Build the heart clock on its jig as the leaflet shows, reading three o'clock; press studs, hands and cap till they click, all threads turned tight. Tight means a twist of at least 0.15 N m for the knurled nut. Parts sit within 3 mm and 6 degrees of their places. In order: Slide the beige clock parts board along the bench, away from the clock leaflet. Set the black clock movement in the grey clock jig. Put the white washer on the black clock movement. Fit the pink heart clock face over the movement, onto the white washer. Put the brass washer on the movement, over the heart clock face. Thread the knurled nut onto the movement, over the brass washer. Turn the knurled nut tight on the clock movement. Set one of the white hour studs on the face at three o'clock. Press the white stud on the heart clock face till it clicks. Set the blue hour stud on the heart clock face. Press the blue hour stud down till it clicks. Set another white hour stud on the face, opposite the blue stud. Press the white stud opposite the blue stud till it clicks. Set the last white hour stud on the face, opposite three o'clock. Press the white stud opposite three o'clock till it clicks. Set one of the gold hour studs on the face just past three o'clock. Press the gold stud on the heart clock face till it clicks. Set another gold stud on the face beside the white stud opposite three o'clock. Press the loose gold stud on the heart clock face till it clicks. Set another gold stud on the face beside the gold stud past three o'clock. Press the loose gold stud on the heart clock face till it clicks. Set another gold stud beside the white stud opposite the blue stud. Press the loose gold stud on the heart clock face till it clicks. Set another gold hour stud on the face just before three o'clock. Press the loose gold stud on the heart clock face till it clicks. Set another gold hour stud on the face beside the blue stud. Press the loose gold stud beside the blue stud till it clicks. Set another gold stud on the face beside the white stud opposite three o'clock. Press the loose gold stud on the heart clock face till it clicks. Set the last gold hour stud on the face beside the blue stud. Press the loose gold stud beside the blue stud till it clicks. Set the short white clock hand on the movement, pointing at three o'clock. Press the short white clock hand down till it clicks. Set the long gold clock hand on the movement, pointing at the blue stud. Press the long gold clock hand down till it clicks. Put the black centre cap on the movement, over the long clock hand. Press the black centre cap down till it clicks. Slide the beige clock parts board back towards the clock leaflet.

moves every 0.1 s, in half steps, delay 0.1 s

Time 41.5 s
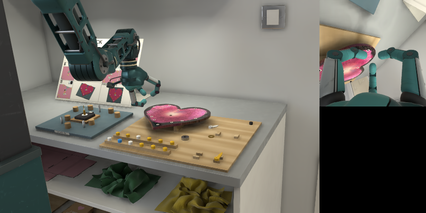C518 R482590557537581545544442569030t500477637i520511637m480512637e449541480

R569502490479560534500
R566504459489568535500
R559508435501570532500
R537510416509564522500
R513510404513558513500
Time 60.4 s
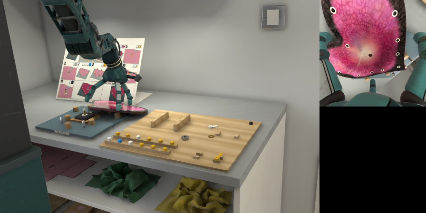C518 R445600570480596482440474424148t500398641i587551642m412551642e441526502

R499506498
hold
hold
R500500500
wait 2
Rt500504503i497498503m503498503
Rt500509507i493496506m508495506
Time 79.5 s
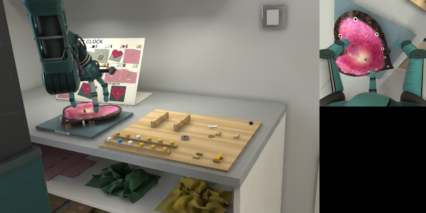C518 R432590548500600500438500421115t500431653i556532653m444532653e431546471

R549492477499516498500t500507500i490494500m510494500
R551492475500518500500t500508500i490494500m510494500
R552492477500518500500t500508500i490494500m510494500
R552494474500518500500t500509499i490494495m510494495
R552496474499518498500t500509499i490494490m510494490
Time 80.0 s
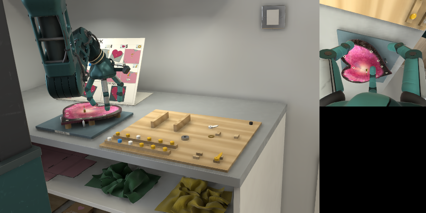C518 R446587541500600500426500433085t500443653i541524652m459524652e435547466

R551496475499518498500t500509499i490494486m510494486
R551498475500518500500t500511497i490494488m510494488
R553498476500520500500t500512492i490494493m510494493
R553500476499520498500t500511489i492495497m508495497
R551500475499520498500t500512487i496498499m503498499
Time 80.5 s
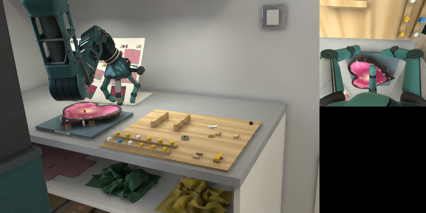C518 R461587534500600500415500447048t500460647i525514637m475514637e438548462

R551502475500520500500t500511492i497498500m503498500
R551502475500520500500t500509496
R552504474500520500500t500506499
R552506474499520498500t500497502i499499499m501499499
R551506475499520498500t500497501i494496497m506496497
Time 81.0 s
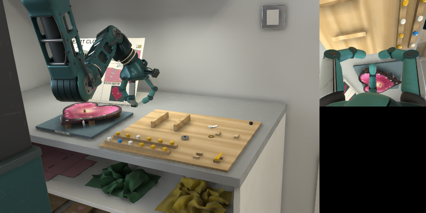C518 R475587527500600500406500465033t500474637i521512636m479512637e441549460

R552506477500520500500t500503499i501500500m499500500
R552508477500520500500i501501501m499501501
R551510475499520498500
R551510475499520498500
R551510475500518500500
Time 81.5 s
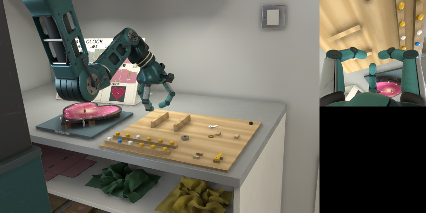C518 R490590521500600500401500483031t500476636i520512636m480512636e445548460

R552510477500518500500
R552512477499518498500
R549512477499518498500
R549514477500518500500
R551514475500518500500
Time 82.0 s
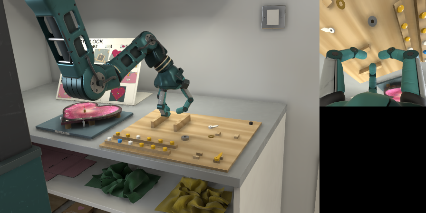C518 R502593515500600500400500499031t500476636i520512636m480512636e449548461

R551514475499518498500
R549514477499518498500
R549514477502516499500
R551514475502516499500
R551516475499516498500
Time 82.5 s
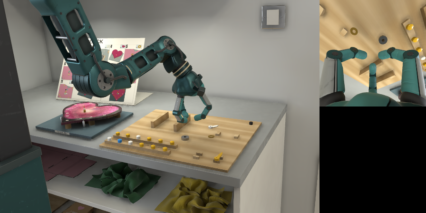C518 R518597507500600500402499517031t500476636i520512636m480512636e455546462

R550516478499514498500
R547514478500514500500
R543512478500512500500
R533510484499508498500
R520506490499506498500
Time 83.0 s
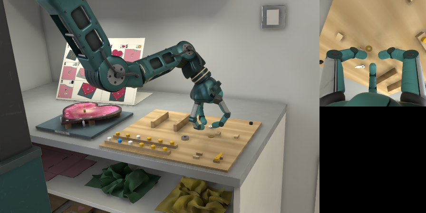C518 R530601501499600500405499530031t500476636i520512636m480512636e463544464

R510502496
R504502500500502500500
hold
hold
R500502500500504500500
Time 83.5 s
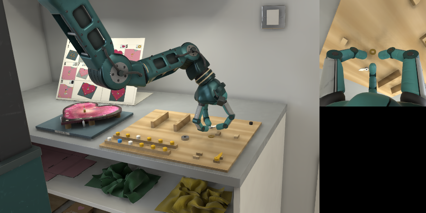C518 R533602500500600500405500532031t500476636i520512636m480512636e465543465

R502506499500510500500
R502514499500518500500
R501518502500522500500
R501522502500516500500
R500524500500508500500
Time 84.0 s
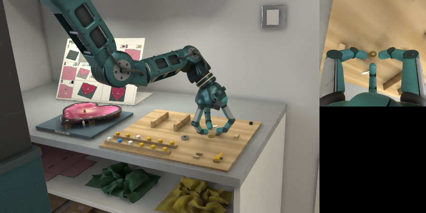C518 R533605500500600500410500544031t500476636i520512636m480512636e466541466

R499520498
R500512500
R500506500
R500504500
hold
hold
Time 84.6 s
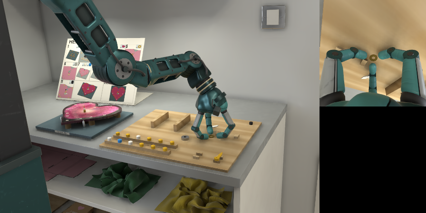C518 R533609500500600500412500547031t500476636i520512636m480512636e467541467

hold
Rt500500501
hold
Rm499501501
Ri501500501
R500502500500500500500
Rt500502500i498499500m502499500
R498502501t500505500i496498500m504498500
R496502500
Rt500504500i496498500m504498500
Rt500503500i496498500m504498500
Rt500503500i496498500m504498500
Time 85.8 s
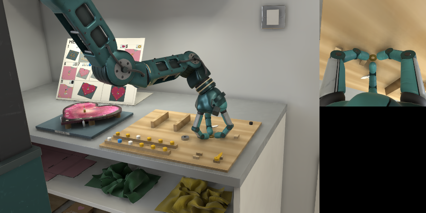C518 R533609500500600500412500547020t500482636i516509636m484509636e467541467

Rt500503500i496498500m504498500
Rt500504500i496498500m504498500
Rt500501500i498499500m502499500
Rt500501499i498499498m502499498
R500502500t500502497i496497496m504497496
R500500500
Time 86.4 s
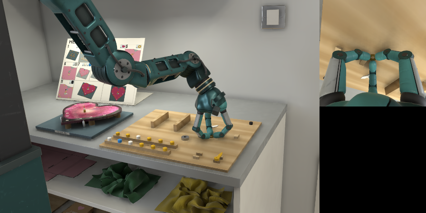C518 R533609500500600500412500547014t500485637i513508637m487508637e467541467

R500490500t500502498
R497474502
R479454515500498500500
R457442529500496500500
R431442548500492500500
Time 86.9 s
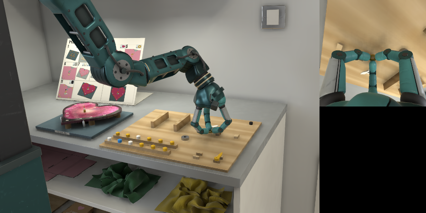C518 R531603502500600500411500546014t500484636i513508636m487508636e465542467

R409452562500490500500
R397462569500488500500
R394470568498488501500
R391476568499488503500
R390482566501486502500
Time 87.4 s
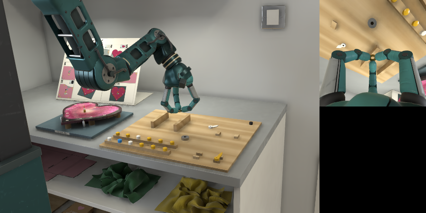C518 R509592516501600500408501539014t500484636i513508636m487508636e454544470

R388486565501486502500
R385490562499486503500
R383492559499486503500
R382494557501486502500
R381498555500488500500
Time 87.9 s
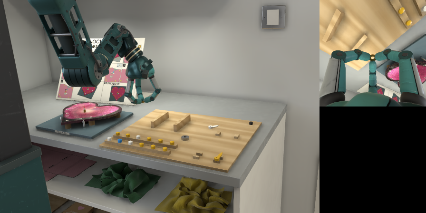C518 R475587535500600500403500525014t500484636i513508636m487508636e444543476

R381500551500488500500
R380504546501486502500
R379508545499486503500
R381510544501488502500
R386514540501490502500
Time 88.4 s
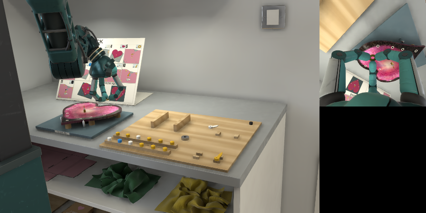C518 R442588549501600499401501513014t500484636i513508636m487508636e431538486

R413522531501492502500
R442526520501494502500
R472524508
R494522501
R503518501
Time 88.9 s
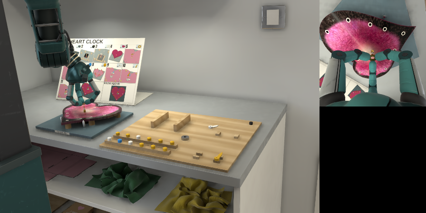C518 R421593556501600500400501506014t500484636i513508636m487508636e421532494

R503514501
R500510500
hold
R500502500
hold
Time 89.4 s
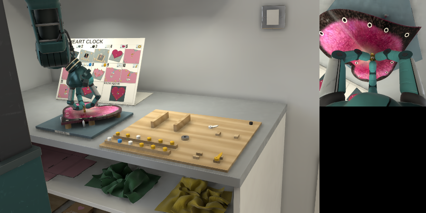C518 R421597556500600500400500506014t500484636i513508636m487508636e421532494

hold
hold
hold
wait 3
R503502501t500501500
hold
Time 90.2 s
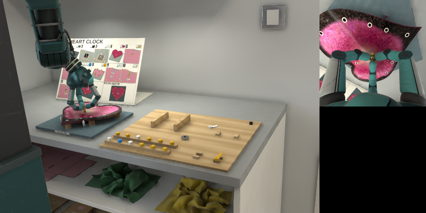C518 R421597556500600500400500506014t500484636i513508636m487508636e421532494

R501504502
R500514500t500502499
R501522497
R501516497i497498499
Ri498499502
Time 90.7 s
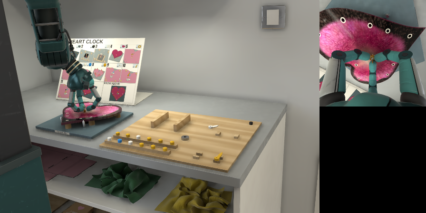C518 R421599556500600500400500506013t500484636i512507633m487508636e421531494

hold
Ri497498499
Ri497498498m503498499
R501504497t500501500i498499499m501499500
R501500497t500499500i500500499m499500500
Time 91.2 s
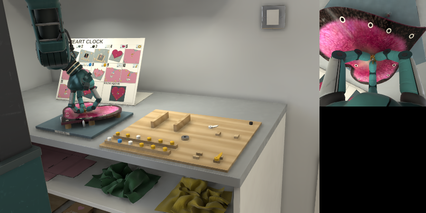C518 R421600556500600501400500506013t500485635i513507636m488507635e421531494

Ri501500500m499501500
R500498500t500497500i502501500m498501500
Rt500497500i502501500m498501500
R500496500t500496500i504502500m496502500
Ri504502500
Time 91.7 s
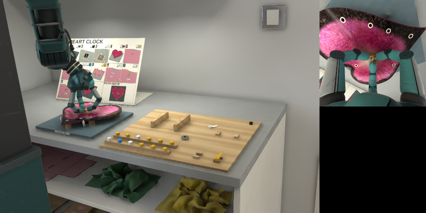C518 R421600556500600500400500506018t500482635i515509636m486508635e421531494

Rt500497501m497502501
Ri502501500m498501501
Rm498501501
hold
Rm499501501
hold
R500496500
R500490500
